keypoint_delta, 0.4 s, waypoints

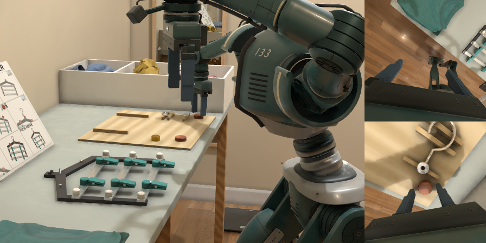R 71 521 2205, 0 100 0, -49 0 87, 53. L 0 210 1069, 0 100 0, -20 0 98, 110. Base. Camera 556, 0 25 97, 100 -2 0

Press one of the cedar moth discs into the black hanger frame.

R500512500500499501500499501 L500500500 B500500500
